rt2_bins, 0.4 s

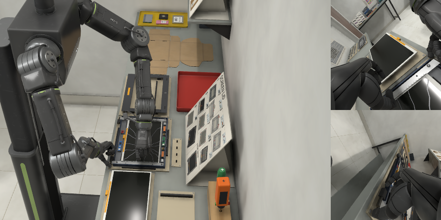R 239 -54 15, 50 3 -87, -1 100 3, 37, tips 13 5 104, 13 73 105, 5 37 62, -8 33 55, -18 33 50. L 362 -69 60, 0 0 -100, -1 100 0, 16, tips 14 -19 91, 14 -60 92, 5 -37 62, -8 -34 56, -18 -33 50. Base. Camera 510 -1317 1340, -3 77 -64, 100 5 2

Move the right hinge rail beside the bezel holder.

0 128 128 127 128 128 128 171 128 134 128 128 122 128 128 128 128 128 128 128 128 128 128 128 128 128 128 128 128 204 128 128 128 128 128 128 128 128 128 128 128 128 128 128 128 128 128 128
